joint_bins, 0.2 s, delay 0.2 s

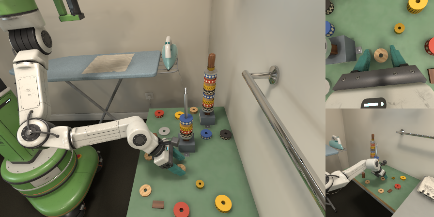R joints 81 52 -98 95 37 -51 -156, 892 -262 33, 62 0 -79, 1 -100 0, 57. Torso joints 386. Base. Camera 904 -669 640, -11 78 -62, 99 7 -9

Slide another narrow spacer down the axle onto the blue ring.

128 128 127 127 128 129 128 46 128 128 128 128
